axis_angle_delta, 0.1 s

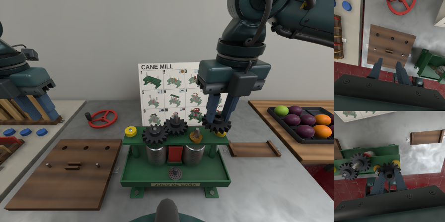R 345 -117 242, 0 0 -100, 15 -99 0, 27. L 383 330 212, 0 0 -100, 1 -100 0, 37. Base. Head 0 38. Camera 116 0 433, 79 0 -61, 0 -100 0

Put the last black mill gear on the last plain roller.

right position: -0.1 0.5 -0.1; rotation: -0.01 -1.00 -0.02 0.2; gripper: 0.0
left position: 0.0 0.0 0.0; gripper: 3.7
head: -0.1 0.0
